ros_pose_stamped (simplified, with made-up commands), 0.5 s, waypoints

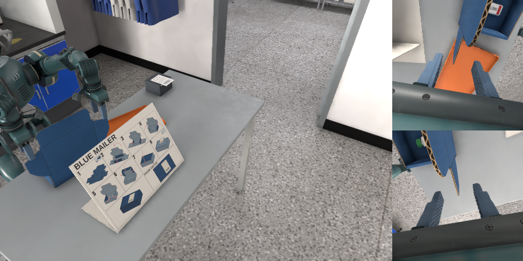R 577 -152 240, -5 1 -100, 100 -5 -5, 51. L 595 149 238, -4 1 -100, -100 6 4, 50. Base. Camera 1485 -365 964, -46 60 -66, 79 61 0
right_pose: {position: {x: 0.5772, y: -0.1521, z: 0.2399}, orientation: {x: -0.724, y: -0.689, z: 0.015, w: 0.018}}
right_gripper: {position: 0.0505}
left_pose: {position: {x: 0.5950, y: 0.1489, z: 0.2385}, orientation: {x: 0.686, y: -0.727, z: -0.018, w: 0.012}}
left_gripper: {position: 0.0498}
base: {forward: 0.0000, left: 0.0000, turn_left: 0.000}

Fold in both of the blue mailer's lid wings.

right_pose: {position: {x: 0.5734, y: -0.1529, z: 0.1982}, orientation: {x: -0.724, y: -0.689, z: 0.014, w: 0.019}}
right_gripper: {position: 0.0000}
left_pose: {position: {x: 0.5919, y: 0.1511, z: 0.1969}, orientation: {x: 0.686, y: -0.727, z: -0.020, w: 0.015}}
left_gripper: {position: 0.0002}
base: {forward: 0.0000, left: -0.0002, turn_left: 0.000}
